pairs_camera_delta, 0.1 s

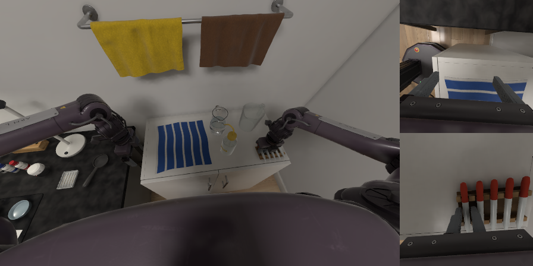R 340 98 730, 0 54 84, 99 -12 8, 18. L -300 89 621, 0 54 84, -11 -84 54, 110. Base. Camera 1044, 0 -54 -84

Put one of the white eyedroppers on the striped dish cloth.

R: position x=+0 y=+0 z=+0 grip=-3 | L: position x=+0 y=+0 z=+0 | base forward=+0 left=+0 turn_left=+0.0
